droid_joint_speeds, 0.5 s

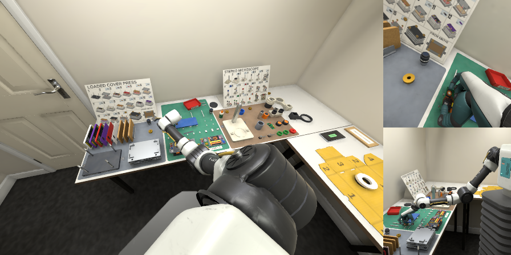R joints 28 14 60 5 -51 32, 595 -375 802, 9 19 -98, 85 -53 -2, 25, tips 16 19 107, 17 74 107, 6 45 63, -10 42 56, -22 41 51. Torso joints 405. Base. Head -47 49. Camera 51 -61 1504, 45 -48 -76, -73 -69 1

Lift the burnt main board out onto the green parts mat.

[0.02, -0.01, -0.13, -0.01, 0.11, -0.01, 0.90, 0.000, 0.000, 0.000, 0.000, 0.000, 0.000, 0.000, 0.000, 0.000, 0.000, 0.000, 0.000, 0.000, 0.000, 0.000, 0.000, 0.000, 0.000, 0.000, 0.00, 0.00]
